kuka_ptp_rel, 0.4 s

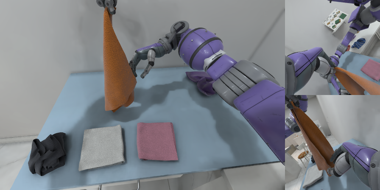R joints 103 18 -55 42 120 -95 -17, 553 -29 1001, -72 38 -57, 47 88 0, 22, tips 15 28 124, 21 65 125, 4 65 125, -12 66 122. L joints 126 27 -56 66 127 -91 -60, 528 36 1212, 8 -35 -93, 35 88 -31, 0, tips 14 -43 125, 23 -54 127, 3 -45 123, -13 -47 122. Torso joints 390. Base. Head -6 46. Camera 180 -8 1270, 69 -7 -72, -10 -100 0

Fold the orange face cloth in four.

R: PTP_REL {A1 -4.49, A2 3.47, A3 0.51, A4 10.51, A5 -0.25, A6 4.05, A7 3.70}
R: GRIP(21.5)
